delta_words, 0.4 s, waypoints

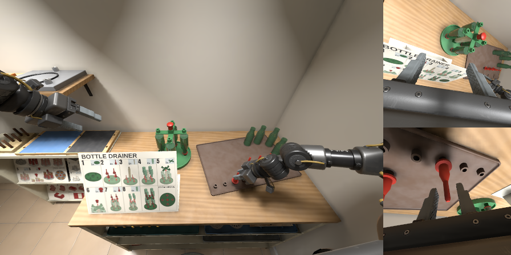R 237 615 355, -36 87 34, -69 0 -72, 34. L -356 277 352, 30 82 49, 90 -41 13, 76. Base. Head -9 40. Camera 712, 0 65 76, 100 0 0

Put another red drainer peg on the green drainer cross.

R left 2 down 6 away 2 tipaway 0 L right 0 B500500500
